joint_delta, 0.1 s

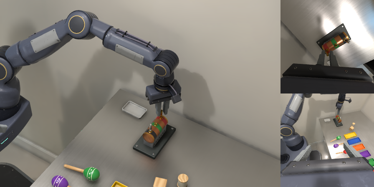R joints -20 -4 -2 102 25 68 104, 363 -58 353, 12 72 -68, 99 -10 7, 110. L joints 29 48 24 47 -37 84 138, 587 448 117, 0 0 -100, -52 -85 0, 15. Torso joints 508. Camera 1206 -476 1320, -43 56 -71, 78 63 2

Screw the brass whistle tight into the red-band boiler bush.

L500500500500500500499492
